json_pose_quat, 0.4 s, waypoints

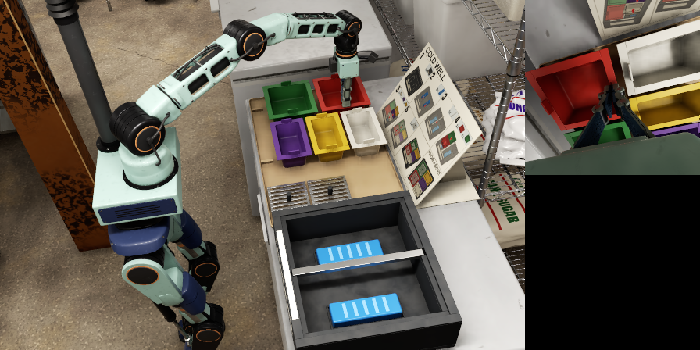R 634 327 86, 0 0 -100, 0 -100 0, 3. Base. Camera 290 -1151 1316, 2 70 -72, 99 -12 -9
{"arm": {"position": [0.634, 0.327, 0.086], "rotation": [0.002, 1.000, 0.002, 0.000], "gripper": 0.003}, "base": [0.000, 0.000, 0.000]}

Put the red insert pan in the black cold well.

{"arm": {"position": [0.630, 0.314, 0.199], "rotation": [0.002, 1.000, 0.001, 0.001], "gripper": 0.000}}
